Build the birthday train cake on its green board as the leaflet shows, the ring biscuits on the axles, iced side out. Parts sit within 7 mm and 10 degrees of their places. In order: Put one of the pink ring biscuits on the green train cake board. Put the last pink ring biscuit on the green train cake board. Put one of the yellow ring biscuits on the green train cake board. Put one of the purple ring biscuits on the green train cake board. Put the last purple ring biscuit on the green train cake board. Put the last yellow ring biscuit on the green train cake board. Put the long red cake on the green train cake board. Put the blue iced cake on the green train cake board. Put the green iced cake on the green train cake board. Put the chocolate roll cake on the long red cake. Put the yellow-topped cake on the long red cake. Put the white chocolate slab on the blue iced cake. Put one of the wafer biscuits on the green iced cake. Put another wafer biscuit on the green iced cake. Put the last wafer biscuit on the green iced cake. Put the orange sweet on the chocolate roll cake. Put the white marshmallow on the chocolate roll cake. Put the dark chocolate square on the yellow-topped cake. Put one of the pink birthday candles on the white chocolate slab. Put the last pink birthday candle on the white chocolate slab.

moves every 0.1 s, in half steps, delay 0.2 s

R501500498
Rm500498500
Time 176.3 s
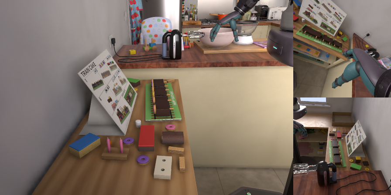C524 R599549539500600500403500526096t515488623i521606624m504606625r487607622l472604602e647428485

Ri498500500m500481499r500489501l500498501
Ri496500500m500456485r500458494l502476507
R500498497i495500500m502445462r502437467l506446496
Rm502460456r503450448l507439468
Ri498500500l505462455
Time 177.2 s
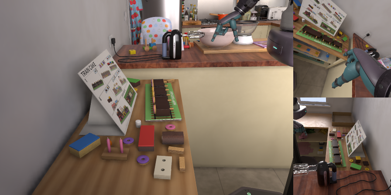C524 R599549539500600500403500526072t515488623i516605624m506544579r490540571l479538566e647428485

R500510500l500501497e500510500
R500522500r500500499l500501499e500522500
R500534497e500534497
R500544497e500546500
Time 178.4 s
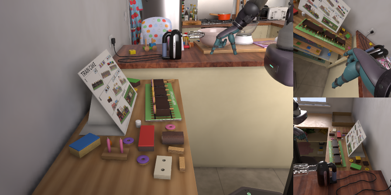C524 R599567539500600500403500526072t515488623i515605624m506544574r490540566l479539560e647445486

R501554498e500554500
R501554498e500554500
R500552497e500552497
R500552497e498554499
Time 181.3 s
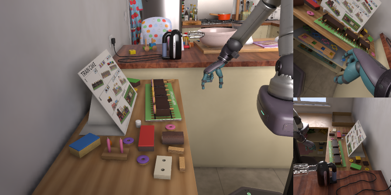C524 R581607521505599489400505500050t515503625i515592626m506544574r490540566l479539560e638485486

R403498391482456494500t500504500i500497500r499500500
R403498391482458494500t501519498i501481498m500500497r500500498l500500498
R406496391482458494500t500504500i500497500m499500500r500501500l500500501
R407494389482460494500t500493500i500507500l500500501
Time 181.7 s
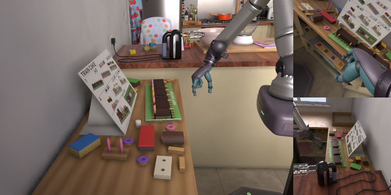C524 R565606504512597481403507475039t515510625i515584626m507544574r490540566l479539559e628486489

R408494387482460494500i499512500m500500502r500500501
R410494386482460494500
R412494385484458496500
R412496385485460494500
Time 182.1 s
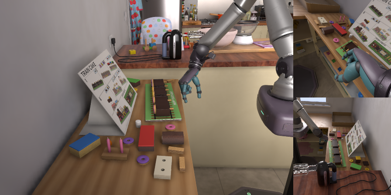C524 R549606486521594475412507452041t515508625i515586626m506544574r490540566l478539560e615489491

R414506384485460494500
R414516387485460494500
R419530393485462494500
R429540407486466492500
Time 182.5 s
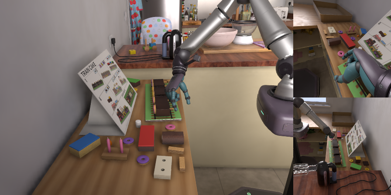C524 R536605469529591472424505435043t515507625i515586625m506544574r490540566l478539560e600495493

R444544430487472493500
R461538452491480496500
R479524475
R491512489
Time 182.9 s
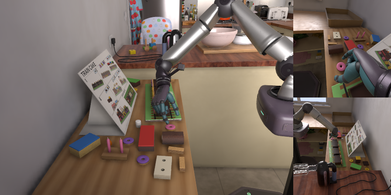C524 R523612452540587472441501419043t515507625i515586625m506544574r490540566l478539560e582507493

R498504496500498500500
hold
hold
hold
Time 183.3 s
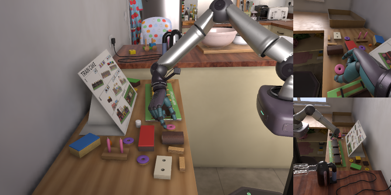C524 R521614450541587472444500417043t515507625i515586625m506544574r490540566l478539560e578512493

hold
R502498501
Rt499504500i500496500
R503502502
R505504503
R505508503t500502500i500496500
R504510501t501510499i501488499m500500498r500501498l501500498
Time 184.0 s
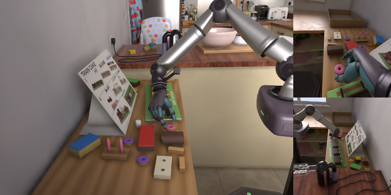C524 R521614450542587472444500417040t515509625i515584625m506544574r490540566l478539560e577512493

R503512500t501502500i501496500m500500499r500500499l501500500
R501512498t500499500i500504500m500500501r500500501
R501512498m500500501r500500501l500500501
R502512501
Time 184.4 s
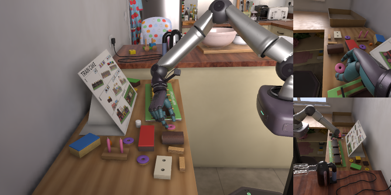C524 R521616451542586472444500417028t515516624i515575625m506544573r490540565l479539559e577513493

R502512501t500499500
R502512501
R501512498
R501512498
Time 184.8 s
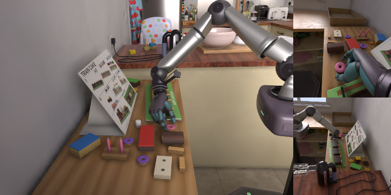C524 R521618451542586472444500417036t515512625i515582625m506544574r490540566l479539560e576515494

R503498500
hold
hold
hold
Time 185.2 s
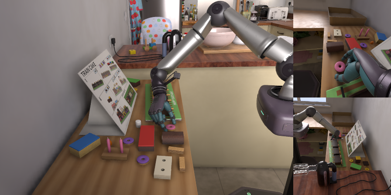C524 R521619451542587472444500417037t516511625i515582625m506544574r490540566l479539560e576515494

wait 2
Rt500504500i500496500
Rt500505500i500495500
Rt500505500i500495500
Rt500504500i500495500
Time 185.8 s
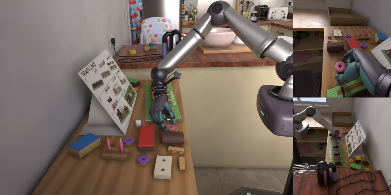C524 R521619451542587472444500417035t515512625i515581625m506544574r490540566l479539560e576515494

Rt500504500i500495500
Rt500504500i500495500
Rt500504500i500495500
Rt500502500i500498500
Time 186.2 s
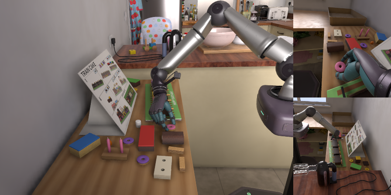C524 R521619451542587472444500417026t515518625i515575625m506544574r490540566l479539560e576515494

Rt500504499i500497499m500500498r500500498l500500498
Rm500500497r500500497
Rt500506499i501495499m500500497r500500497l500500497
Rm500500497r500500497
Rm500500497r500501498l500501498
